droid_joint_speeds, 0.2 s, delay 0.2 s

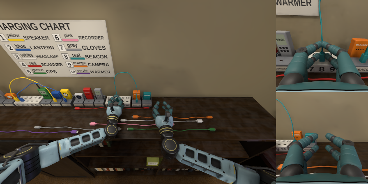R joints 22 41 -68 116 124 66 4, 523 -126 110, 100 0 -1, 0 -100 1, 17, tips 19 -17 131, 19 17 131, -19 17 131, -19 -17 131. L joints 39 34 -79 90 124 60 23, 614 134 72, 100 -1 4, -1 -100 1, 0, tips 19 4 130, 19 -5 131, -19 -12 130, -19 14 131. Torso joints 870. Base. Head 0 43. Camera 133 -1 576, 73 0 -68, 0 -100 0

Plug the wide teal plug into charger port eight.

[0.01, 0.20, -0.03, 0.09, -0.01, -0.18, 0.02, 0.84, 0.000, 0.000, 0.000, 0.000, 0.000, 0.000, 0.000, 0.000, 0.000, 0.000, 0.000, 0.000, -0.01, 0.00, 0.00, 0.03, 0.00, 0.02, -0.02, 0.86, 0.000, 0.022, 0.004, 0.000, -0.033, 0.009, 0.000, -0.026, 0.008, 0.000, 0.026, 0.008, 0.001, 0.000, 0.000, 0.00, 0.00, 0.00]
